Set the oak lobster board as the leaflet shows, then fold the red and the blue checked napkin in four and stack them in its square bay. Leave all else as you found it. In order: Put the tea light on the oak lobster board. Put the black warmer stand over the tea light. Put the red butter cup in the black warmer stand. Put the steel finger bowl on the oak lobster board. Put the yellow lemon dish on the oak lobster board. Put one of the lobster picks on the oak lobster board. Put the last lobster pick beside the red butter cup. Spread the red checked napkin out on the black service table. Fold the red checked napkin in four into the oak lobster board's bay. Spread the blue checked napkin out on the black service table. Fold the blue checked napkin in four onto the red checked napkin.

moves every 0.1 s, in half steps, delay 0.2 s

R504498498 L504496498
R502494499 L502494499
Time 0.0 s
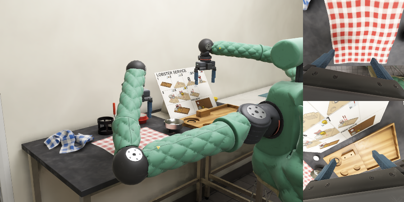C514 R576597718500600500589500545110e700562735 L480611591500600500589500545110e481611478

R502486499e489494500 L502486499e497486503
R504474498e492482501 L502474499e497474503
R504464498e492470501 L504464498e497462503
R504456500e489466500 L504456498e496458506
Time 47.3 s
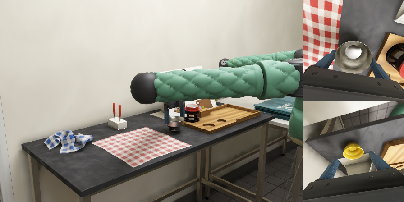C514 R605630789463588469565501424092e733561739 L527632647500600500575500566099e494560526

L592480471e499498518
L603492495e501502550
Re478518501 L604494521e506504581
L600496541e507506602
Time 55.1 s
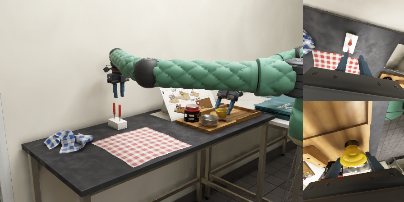C514 R593630673464588469565500424072e728559739 L451606671501600500576499565031e496550550

L502520499
L504506498
hold
hold
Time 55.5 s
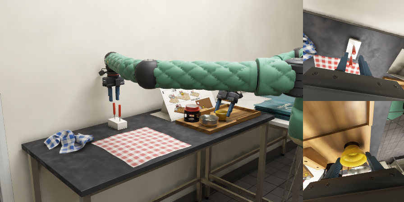C514 R593632673464588469565500424072e727560739 L446610671500600500576500565031e497552554

hold
hold
R504498500 L504496500
R505498502 L507494501
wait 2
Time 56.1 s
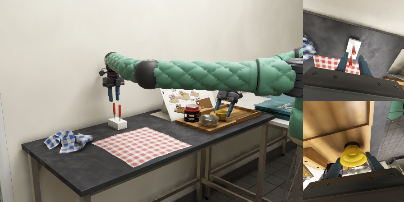C514 R593632673464588469565500424072e727560739 L446610672500600500576500565031e497553554

hold
hold
R502502499
R504506498
R504508498
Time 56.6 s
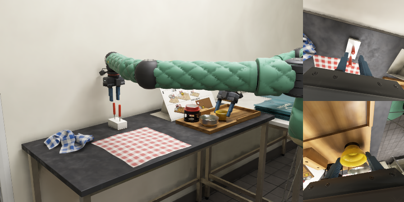C514 R593632674464588469565500424072e728560739 L447610672500600500576500565031e497552554

R503508497
R501508497
R502508499
R502510499
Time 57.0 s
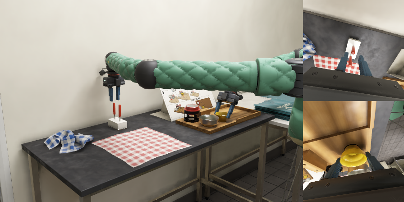C514 R593635673464588469565500424072e727562739 L447610672500600500576500565031e497553554

R504510498
R504508498
R502504499
R502500499
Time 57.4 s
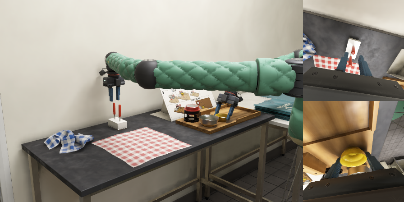C514 R593637673464588469565500424072e727563739 L447610672500600500576500565031e497553554

hold
hold
R504498498500500500514 L498510501
L495524502
R502498499 L496536502e507520536
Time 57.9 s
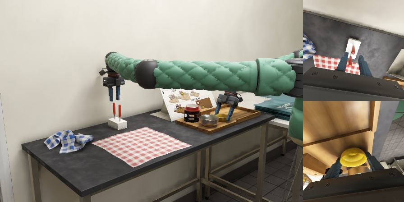C514 R593638673464588469565500424072e727563739 L447610672500600500576500565031e497552554

L500536500e508518527
L504538498
L504538498
L504534498
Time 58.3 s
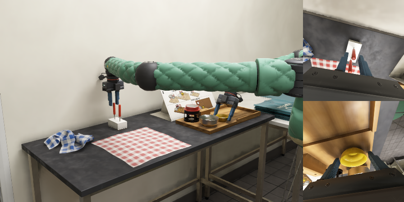C514 R593638673464588469565500424086e727563739 L446618672500600500576500565031e497555555

R502496499 L503524501
R502484499 L502514499
R502470499 L504502498500500500468
R502466499
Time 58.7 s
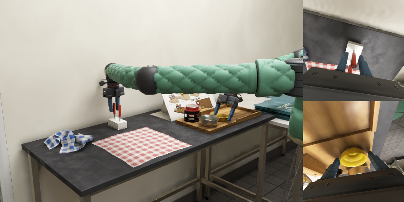C514 R593638673464588469565500424086e727563739 L446625672500600500576500565031e497559555

R504470498
R502480499
hold
hold
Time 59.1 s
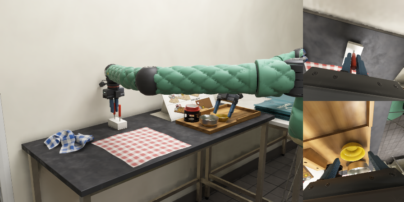C514 R593632673464588469565500424086e728561739 L446626672500600500576500565012e497559555

hold
hold
R509482505502498499500 L502478499
R518466511505496498500e504480500 L502460499
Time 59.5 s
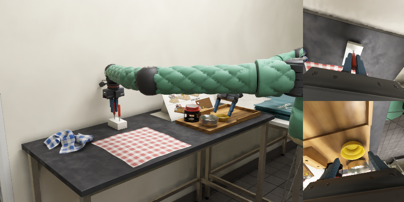C514 R593631673464588469565500424086e728561739 L446626672500600500576500565012e497559555

R540456530510492493500e517464499 L504444498
R560454545514486487500e533460500 L504440500e505482526
R572450558518482485500e544460496 L504426498
R574448563519482485500e546458495 L507412501
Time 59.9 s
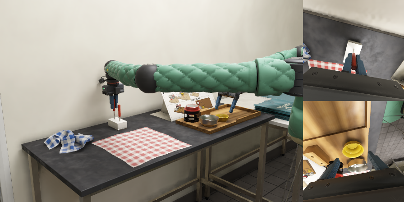C514 R597626677467590471568501426086e731555739 L446620672500600500576500565012e497557555

R580450565521482484500e547462492 L527412506
R577448564520482482500e542466492 L549420511
R574448563520480482500e542468492 L575442516
R575448565520480482500e542468490 L595466521
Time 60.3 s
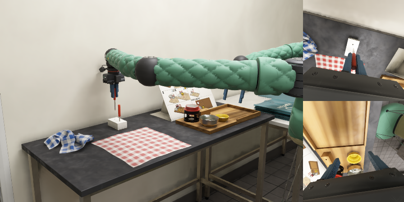C514 R612616690480596481577503436086e743546737 L448603673500600500576500565012e497549554

R573452559519482483500e542474490 L605486523
R566454554518484485500e533480490 L607494522
R550464543514488487500e519488494 L607500522
R535474528509492491500e509490496 L607500524
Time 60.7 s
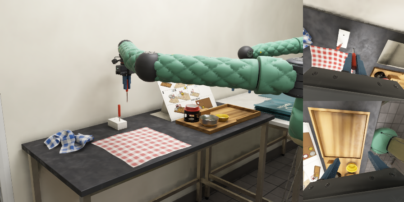C514 R628606703493600493585502448086e755539734 L466595677499600500576500565012e497545553

R517488514505496496500 L605498523
R506494504 L607498522
L607498522e510502542
L607498524e512500545
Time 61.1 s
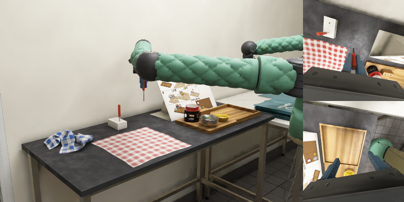C514 R636600710499600500588500453086e761537732 L489595682499600500576500565012e497545555

L607496522e512504547
L604496521e514504551
L606498520
L604498521
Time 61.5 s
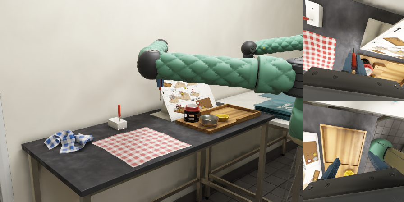C514 R636600710500600500588500453086e760537732 L512595688500600500576500565012e499545561

L604498521
L605496523e522500558
L604496521
L607496522
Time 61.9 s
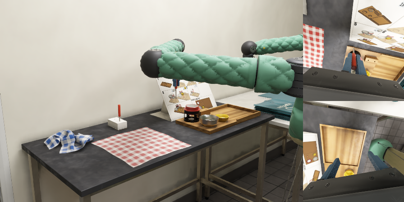C514 R636601710500600500588500453086e760537732 L534595693500600500576500565012e502545570

L607496522
L602500522e530506566
L597508520e531508563
L589520517e532514562
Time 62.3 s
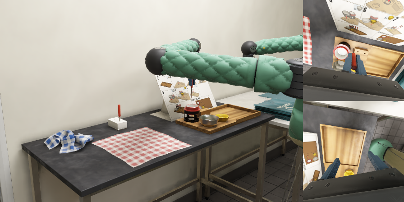C514 R636600710500600500588500453086e760537732 L557595698500600500576500565012e507544582

L564546511e527530549
L533560505
L513558499
L503540497
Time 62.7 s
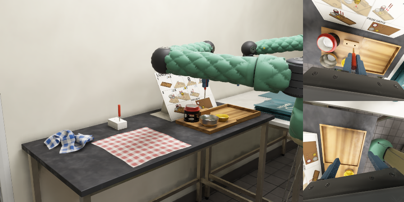C514 R636601710500600500588500453086e760537733 L575601703500600500576501565012e512546593

L500520496
hold
hold
hold
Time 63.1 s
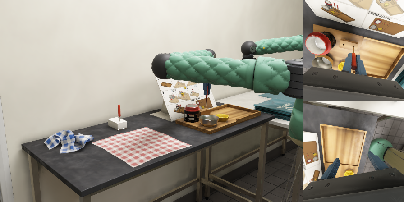C514 R636600710500600500588500453086e760537733 L577611703500600500576500565012e513551594

hold
hold
R498496495 L498498495
R497496493 L495498494
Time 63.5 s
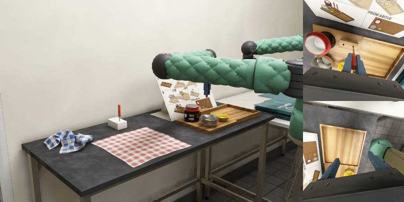C514 R636601710500600500588500453086e760537732 L577611703500600500576500565012e513551594

hold
R498496496
hold
hold
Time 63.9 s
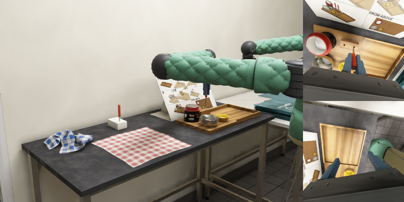C514 R635600710500600500588500453086e759537733 L576611702500600500576500565012e512551593

hold
L501500497
L501506497
L501508497
L502508499
L502508499
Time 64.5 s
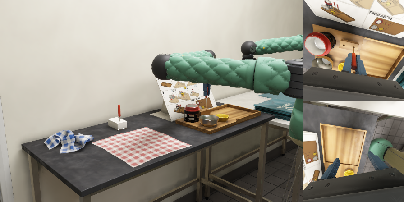C514 R635600710500600500588500453086e759537733 L577612703500600500576500565012e512552593

L501510497
L499510498
L498508496
L500508496
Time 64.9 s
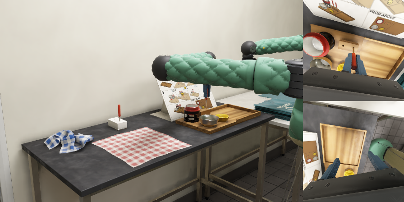C514 R635600710500600500588500453086e759537733 L577615703500600500576500565012e513553594

L501508497
L501508497
L499508498
L498508496
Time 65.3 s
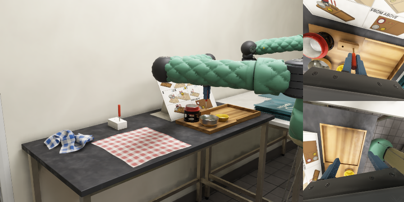C514 R635600710500600500588500453086e759537733 L577617703500600500576500565012e513555594

L500508496
L501508497
L501508497
L501508497
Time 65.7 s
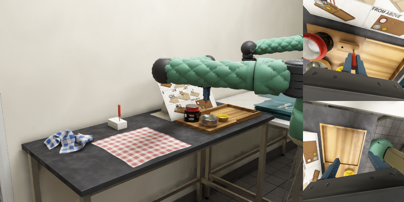C514 R635600710500600500588500453086e759537733 L577620703500600500576500565012e513556594

L499508498
L499504498
hold
L500498496
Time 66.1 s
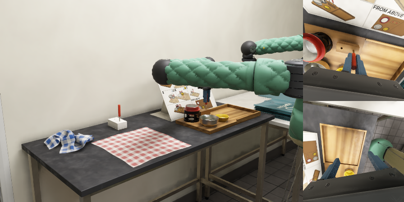C514 R635600710500600500588500453086e759537733 L577622703500600500576500565012e513558594

hold
L501498497500500500514
hold
hold
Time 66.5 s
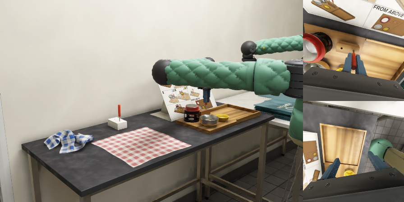C514 R635600710500600500588500453086e759537733 L577622703500600500576500565012e513558594

hold
L498496496
L498482496
L500462496e502480505
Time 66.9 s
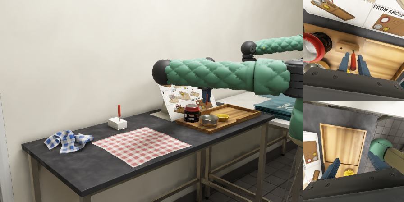C514 R635600710500600500588500453086e759537733 L577622703500600500576500565026e513558594

L501432497
L499408498
L473420488
L433454473
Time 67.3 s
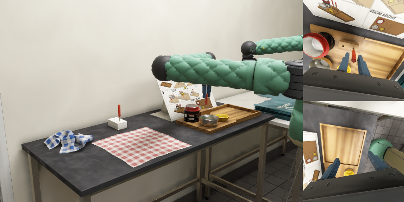C514 R635600710500600500588500453086e759538733 L577612703500600500576500565026e513553594

L405482464e472496447
L398494463500500500503
L396496464
L395498462
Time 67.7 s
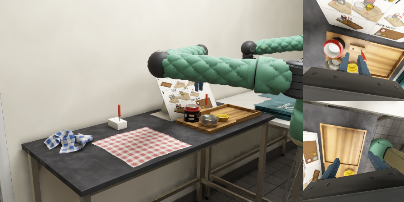C514 R635600710500600500588500453086e759537733 L562604698500600500576500565026e508548585

L395496462e479508448
L395498462e481502449
L394498460
L395500462
